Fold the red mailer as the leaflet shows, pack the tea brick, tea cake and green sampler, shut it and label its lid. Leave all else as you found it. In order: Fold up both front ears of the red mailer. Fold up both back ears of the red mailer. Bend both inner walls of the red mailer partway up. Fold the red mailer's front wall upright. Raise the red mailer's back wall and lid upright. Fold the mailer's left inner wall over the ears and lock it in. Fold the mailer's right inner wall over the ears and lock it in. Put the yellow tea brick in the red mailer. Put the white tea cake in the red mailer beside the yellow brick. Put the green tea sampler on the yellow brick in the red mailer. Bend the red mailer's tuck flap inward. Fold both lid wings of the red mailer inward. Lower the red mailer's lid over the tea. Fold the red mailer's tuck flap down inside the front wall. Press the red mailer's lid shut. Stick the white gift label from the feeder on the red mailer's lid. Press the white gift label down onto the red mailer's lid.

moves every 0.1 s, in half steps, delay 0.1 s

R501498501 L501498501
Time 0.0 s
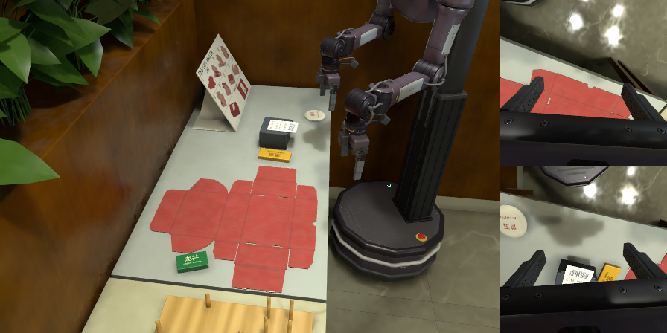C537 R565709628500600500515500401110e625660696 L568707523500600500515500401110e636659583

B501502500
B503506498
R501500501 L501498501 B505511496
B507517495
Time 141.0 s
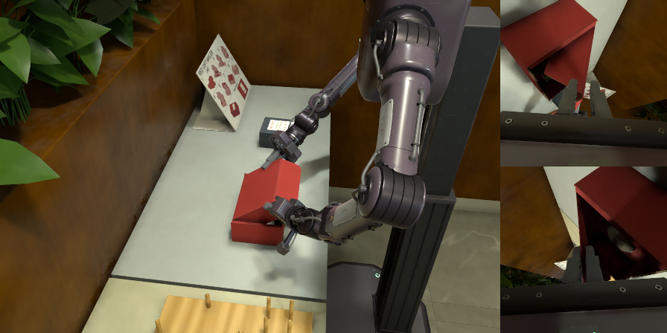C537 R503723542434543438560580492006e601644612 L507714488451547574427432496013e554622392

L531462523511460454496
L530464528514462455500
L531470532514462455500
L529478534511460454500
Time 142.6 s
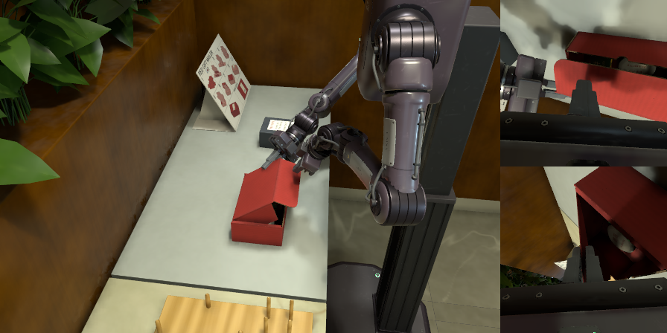C537 R503723542434543438560580492006e601644612 L527714528461583540471530409000e568652421

L500504498500502500500
hold
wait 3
L503498497
hold
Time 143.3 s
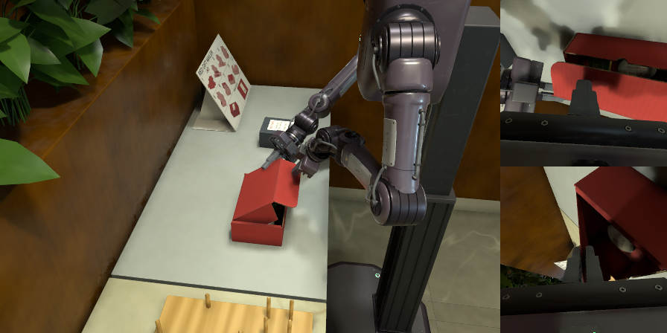C537 R503724542434543438560580492006e601644612 L526715527462583540470530409000e568652420

hold
hold
L495512497502500500500
L487524497
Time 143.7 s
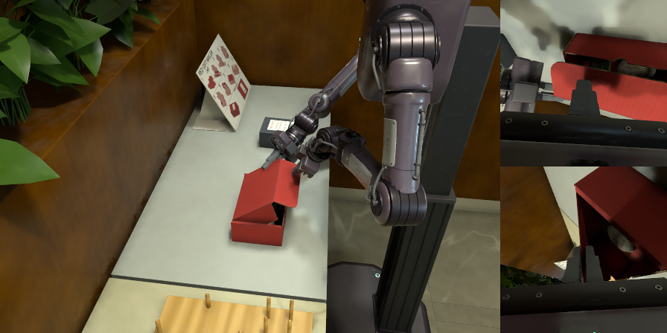C537 R503723542434543438560580492006e601644612 L526716527462583540470530410000e568651420

L484526500
L484524502e492504508
L482524502e490504509
L478522503e492506510
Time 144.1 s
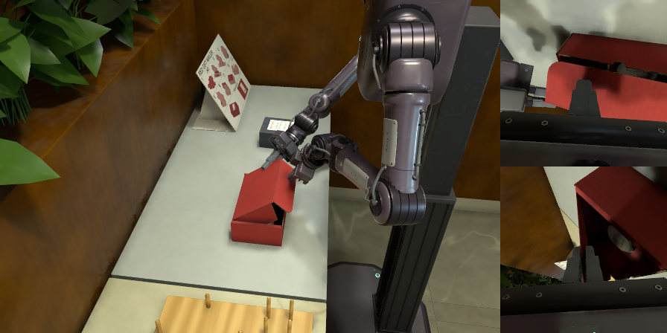C537 R503724542434543438559580492006e601644611 L522721527462583541470531410000e567652422

L478518503e492506510
L480518503
R506506499499500502500 L486520501
R510510500500500508500 L492522500
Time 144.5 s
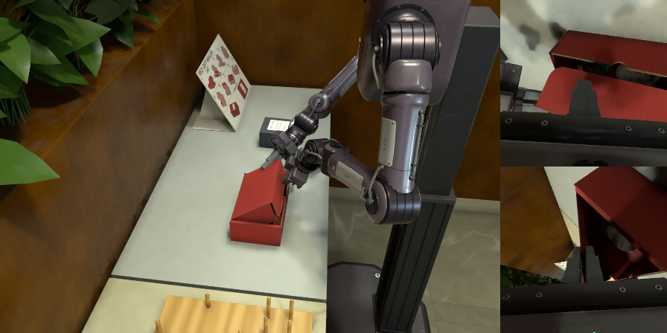C537 R503724542433542439558581492005e601645611 L519726528462583541470530410000e566653424

R514516499501500514500 L502522500
R516520498502500518500 L508520498
R516520496503498520500 L514518497
R514520497502498518500 L516514496
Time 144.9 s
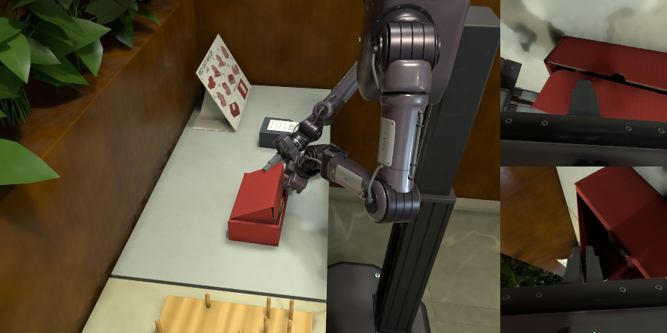C537 R505727542427532440545589493005e602647607 L520731528462583541470530410000e567654425

R514518497501498514500 L516506498
R512514497502500510500 L514496497
R508510498501500504500 L514476499
L510456498
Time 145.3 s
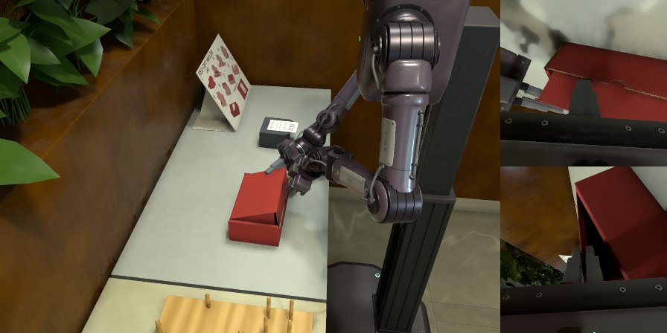C537 R506729542424526440535593495005e602649604 L523729527462583541470530410000e568653424

R506506500 L495442489490496492500
L475438482480492484500
L450460473480492484500
L438492468484494487500
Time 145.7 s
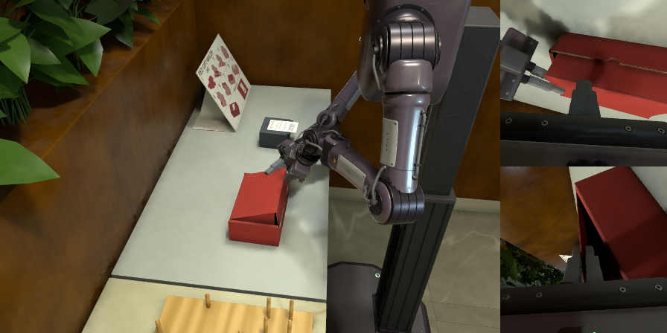C537 R506729542424525440535593495005e602649604 L517718524468590530476523406000e568654425

L457516469
L486526477
L499516488
L501504496
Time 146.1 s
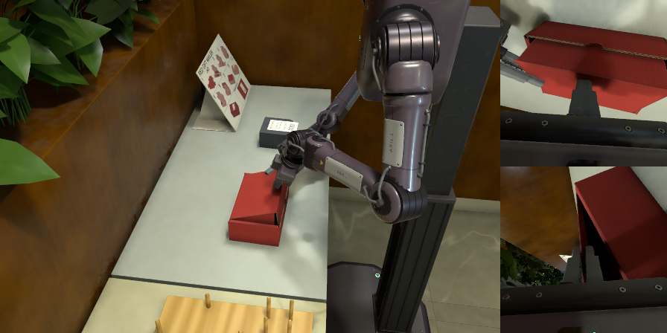C537 R506729542424525440535593495005e602649604 L512722519470592526478520405000e571655426

hold
hold
R502500500500500500500
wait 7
R502498500500500500513
hold
hold
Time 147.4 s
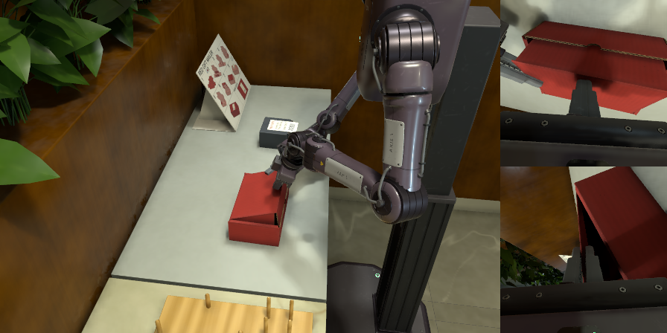C537 R506729542424526440535593495005e602649604 L512722519470592526478520405000e571655426

hold
hold
hold
R504498499
R514494507500500498500
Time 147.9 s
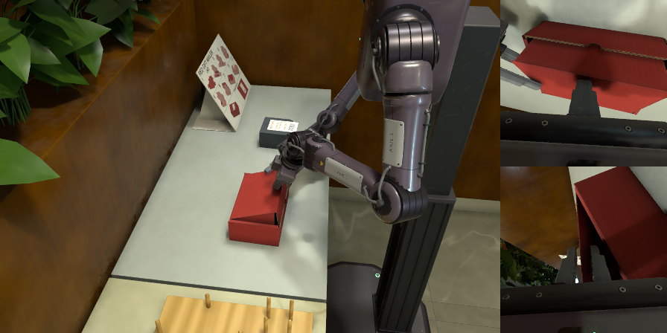C537 R506729542424526440535593495019e602649604 L512722519470592526478520405000e570655426

R527490516
R538486528
R546484536
R549482537
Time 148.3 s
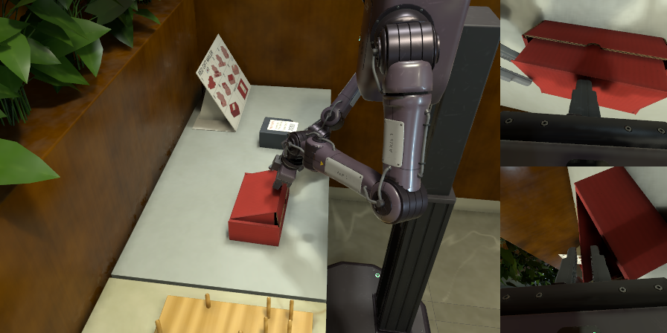C537 R512727547424527440537593495018e607644609 L512722519470592526478520405000e571655426

R548482535 L502504500
R539478532 L501516498500504500500
R530476521 L501528498500508500500
R517486510 L503536497
